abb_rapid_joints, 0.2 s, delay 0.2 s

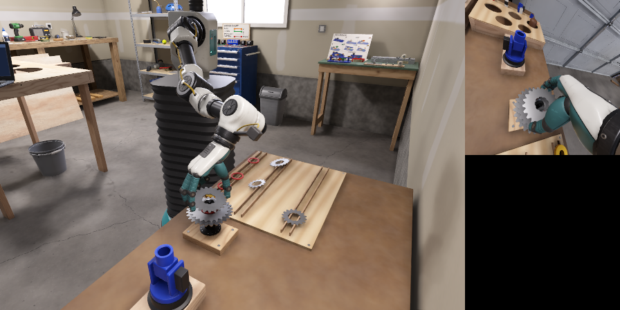R joints 37 49 42 1 -90 104, 342 -760 902, 10 -8 -99, -70 -71 -1, 79, tips 15 0 124, 24 96 125, 7 93 125, -10 43 56, -22 42 51. Torso joints 359. Base. Camera 560 -1279 1300, -26 86 -44, 96 29 0
MoveAbsJ [37.0,48.5,42.2,0.6,-89.8,104.1], vmax, fine, tool0;
g_MoveTo 78.8;
Set_thumb [15.3,0.5,124.5];
Set_index [23.6,95.7,125.3];
Set_middle [6.5,92.8,125.2];
Set_ring [-10.1,42.9,56.2];
Set_little [-21.9,42.0,51.2];
Set_torso [359.1];
Set_base [0.0,0.0,0.0];

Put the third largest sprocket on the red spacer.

MoveAbsJ [33.1,48.7,45.6,2.2,-88.6,107.5], vmax, fine, tool0;
g_MoveTo 64.0;
Set_thumb [16.1,13.0,125.2];
Set_index [22.8,87.0,126.3];
Set_middle [6.7,90.1,125.1];
Set_ring [-10.2,43.2,56.8];
Set_little [-21.5,42.0,51.2];
Set_base [0.2,-0.1,0.0];
